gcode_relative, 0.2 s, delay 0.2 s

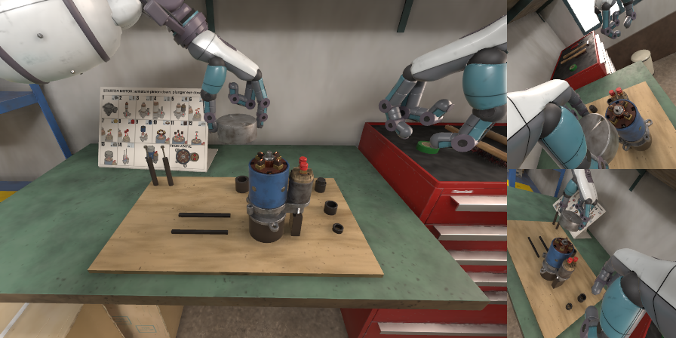R 569 -240 299, 0 0 -100, 85 53 0, 12, tips 24 36 134, 26 81 136, 9 54 93. L 712 46 278, 1 0 -100, -27 96 0, 53, tips 22 -8 153, 21 -106 154, 9 -56 78. Base. Camera 257 2 437, 86 2 -52, 2 -100 0

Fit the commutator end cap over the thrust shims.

T1 G91 G1 X0.0 Y0.0 Z0.0 A0.0 B0.0 C0.0 S11.9
T2 G91 G1 X-10.8 Y-15.7 Z4.3 A0.0 B-0.4 C-7.8 S37.6
